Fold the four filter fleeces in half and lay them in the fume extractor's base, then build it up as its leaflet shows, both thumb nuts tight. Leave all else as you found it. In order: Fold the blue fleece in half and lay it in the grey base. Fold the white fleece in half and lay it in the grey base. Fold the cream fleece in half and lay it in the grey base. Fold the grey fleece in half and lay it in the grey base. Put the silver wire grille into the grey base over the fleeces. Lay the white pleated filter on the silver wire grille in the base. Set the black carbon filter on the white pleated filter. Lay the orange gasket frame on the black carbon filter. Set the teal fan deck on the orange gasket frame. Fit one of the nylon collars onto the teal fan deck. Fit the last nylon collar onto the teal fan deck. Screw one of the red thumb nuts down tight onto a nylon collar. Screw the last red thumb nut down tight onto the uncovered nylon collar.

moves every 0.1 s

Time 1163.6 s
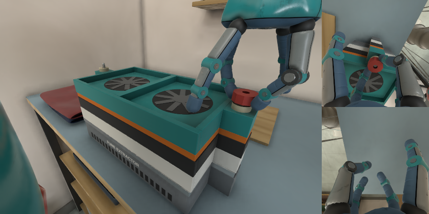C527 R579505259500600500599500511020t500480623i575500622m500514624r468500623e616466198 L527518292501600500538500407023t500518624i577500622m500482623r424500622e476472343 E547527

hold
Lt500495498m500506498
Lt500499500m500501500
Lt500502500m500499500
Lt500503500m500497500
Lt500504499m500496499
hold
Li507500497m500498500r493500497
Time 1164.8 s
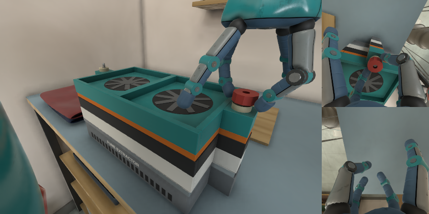C527 R579505259500600500599500511020t500480623i575500622m500514624r468500623e616466198 L527518292501600500537500407033t500523623i587500615m500477623r411500614e476472343 E547527

Li508500494r494500495
Li506500495r496500497
hold
L500499499500493500500i502500498r498500498
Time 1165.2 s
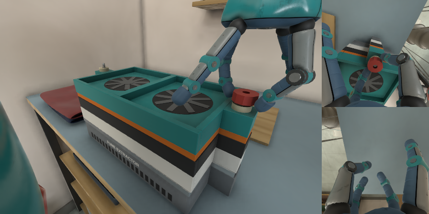C527 R579505259500600500599500511020t500480623i575500622m500514624r468500623e616466198 L527518292501600500537500407033t500523623i595500610m500477623r405500610e476472343 E547527

L500499499500480500500
L499498500500472500500r499500499
L499498500500469500500r498500498
L499499499500469500500
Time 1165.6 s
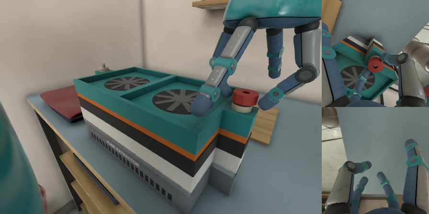C527 R579505259500600500599500511020t500480623i575500622m500514624r468500623e616466198 L527518292501600500568499427033t500523623i596500608m500477623r405500610e476472343 E547527

L500499499501469501500
L500498499501476501500
L499498499500488500500
L499499499
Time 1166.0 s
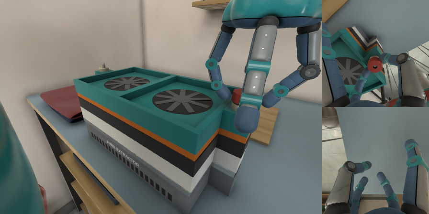C527 R579505259500600500599500511020t500480623i575500622m500514624r468500623e616466198 L527518292500600500588500453033t500523623i596500608m500477623r405500610e476471343 E547527

L499499500
hold
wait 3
Lt500495500m500505500r498500498
hold
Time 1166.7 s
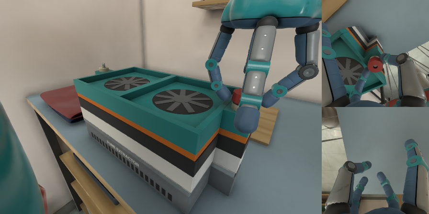C527 R579505259500600500599500511020t500480623i575500622m500514624r468500623e616466198 L527518292501600500588499453029t500521623i596500608m500479623r405500610e476471343 E547527

Lt500495500m500505500
Lm500505500
Lt500498499m500504499
Lt500494497i497500503m500508496r500500499
Lt500492496i495500504m500512494r503500503
Lr506500504
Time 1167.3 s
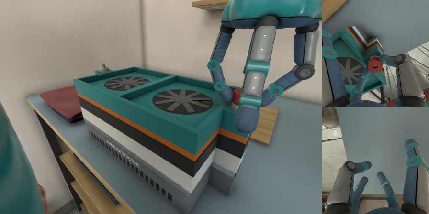C527 R579505259500600500599500511020t500480623i575500622m500514624r468500623e616466198 L527518292501600500588500453023t500519623i595500610m500482623r407500612e476471343 E547527

Lt500491496i495500504m500512494r506500504
Li495500504r505500504
Li495500504r506500504
Li494500504
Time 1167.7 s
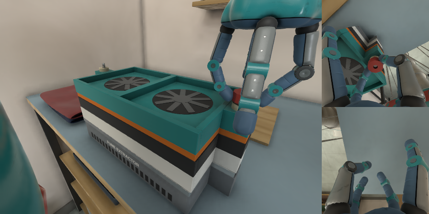C527 R579505259500600500599500511020t500480623i575500622m500514624r468500623e616466198 L527518292501600500588499453023t500518623i588500615m500482623r414500617e476471343 E547527

Li494500504
Li494500504r504500502
Li494500503r504500502
hold
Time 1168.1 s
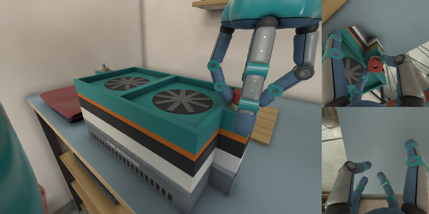C527 R579505259500600500599500511020t500480623i575500622m500514624r468500623e616466198 L527518292501600500588499453023t500518623i581500619m500482623r419500620e476471343 E547527

Li497500502r504500502
Li496500502r504500502
hold
Li498500501r503500501
Li499500500
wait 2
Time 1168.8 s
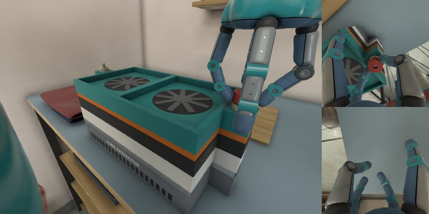C527 R579505259500600500599500511020t500480623i575500622m500514624r468500623e616466198 L527518292501600500588499453023t500518623i576500621m500482623r425500622e476471343 E547527

L499499499500502500500i499500500
L499499499500507500500
L499498499500510500500
L499498499500511500500
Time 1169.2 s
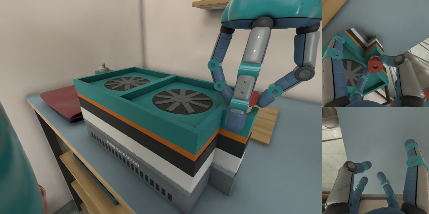C527 R579505259500600500599500511020t500480623i575500622m500514624r468500623e616466198 L527518292501600500583500444023t500518623i575500622m500482623r425500622e476471343 E547527

L499499499500511500500
L499499499500511500500
L499498499500511500500
L499498499500511500500
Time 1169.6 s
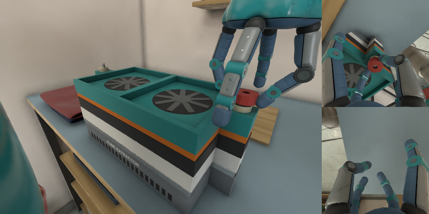C527 R579505259500600500599500511020t500480623i575500622m500514624r468500623e616466198 L527518292500600500573500431023t500518623i575500622m500482623r425500622e476472343 E547527

L499499499500511499500
L499498499500511499500
L499498500500511500500
L500499500500511500500
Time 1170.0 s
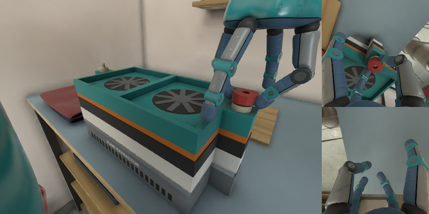C527 R579505259500600500599500511020t500480623i575500622m500514624r468500623e616466198 L527518292501600500560499420023t500518623i575500622m500482623r425500622e476472343 E547527

L499499499500511500500
L499498499500510500500
L499498499500510500500
L499498499500511500500
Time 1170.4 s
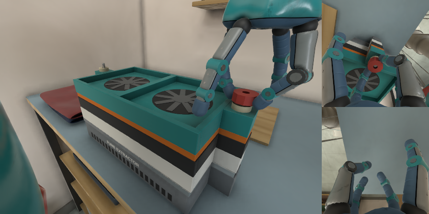C527 R579505259500600500599500511020t500480623i575500622m500514624r468500623e616466198 L527518292501600500547500412023t500518623i575500622m500482623r425500622e476472343 E547527

L499499499500511500500
L499499499500511500500
L499498500500511499500
L499498500500511499500
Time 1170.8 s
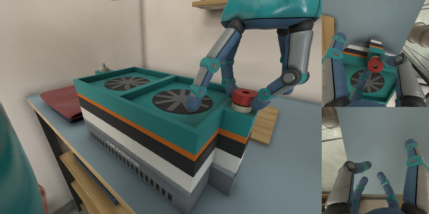C527 R579505259500600500599500511020t500480623i575500622m500514624r468500623e616466198 L527518292501600500534499406023t500518623i575500622m500482623r425500622e476473343 E547527

L499499499500511500500
L499499499500511500500
L499498499500511500500
L499498499500511500500
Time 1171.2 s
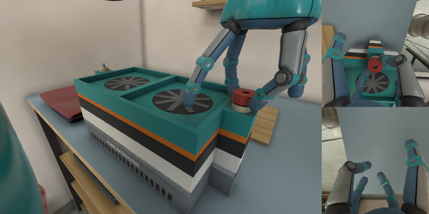C527 R579505259500600500599500511020t500480623i575500622m500514624r468500623e616466198 L527518292501600499518499402023t500518623i575500622m500482623r425500622e476473343 E547527

L500498499500508500500
hold
hold
L499499499500503500500
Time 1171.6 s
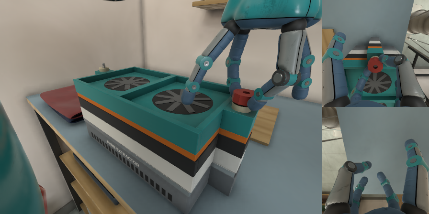C527 R579505259500600500599500511020t500480623i575500622m500514624r468500623e616466198 L527518292500600499510499401023t500518623i575500622m500482623r425500622e476473343 E547527

L499499499500515500500
L499498500500527499500
L499498500500533499500
L499499499500534499500
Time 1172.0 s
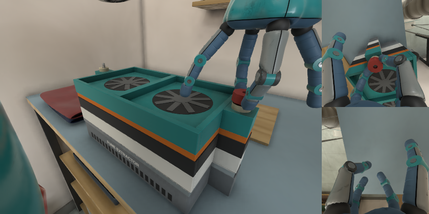C527 R579505259500600500599500511020t500480623i575500622m500514624r468500623e616466198 L527518292501600499471499404023t500518623i575500622m500482623r425500622e476474343 E547527

L500499499500535500500
L499498499500535500500
L499498499500535499500
L499499499500534499500
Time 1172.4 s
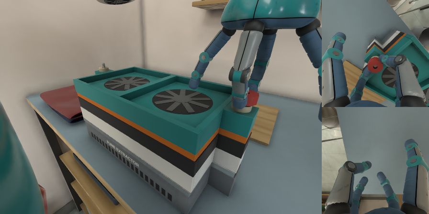C527 R579505259500600500599500511020t500480623i575500622m500514624r468500623e616466198 L527518292500600499427500431023t500518623i575500622m500482623r425500622e476475343 E547527

L499499500500534499500
L500498499500535500500
L500498499500535500500
L499499500500535499500
